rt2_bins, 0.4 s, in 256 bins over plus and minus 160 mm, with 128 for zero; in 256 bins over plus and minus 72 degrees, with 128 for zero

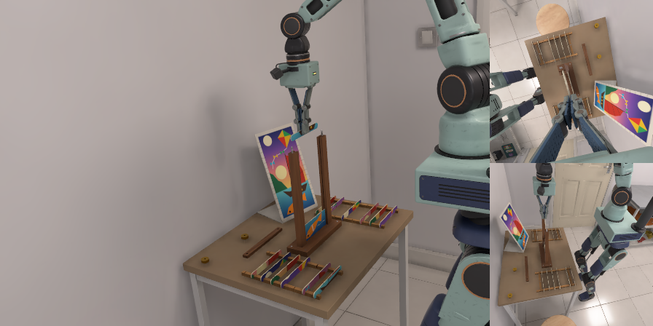R 464 18 360, 1 1 -100, 100 1 1, 1. Base. Camera -227 1105 703, 61 -72 -32, -78 -61 -12

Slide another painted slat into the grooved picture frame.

0 124 124 125 128 128 128 255 128 128 128
